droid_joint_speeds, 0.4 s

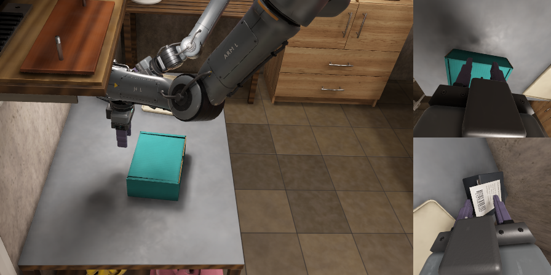R joints -7 42 -50 76 31 -22 -15, 392 -408 91, 73 -21 -65, 55 -38 74, 50. L joints 30 1 -56 60 -61 -62 101, 400 -25 144, 2 -1 -100, -17 -99 1, 44. Torso joints 680. Base. Camera 314 908 964, -13 -74 -66, -99 11 8

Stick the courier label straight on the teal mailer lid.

[0.00, 0.01, 0.00, 0.01, -0.01, 0.00, 0.00, 1.00, 0.01, -0.01, 0.00, -0.01, 0.01, 0.00, -0.01, 0.54, 0.000, 0.000, 0.000, 0.000]
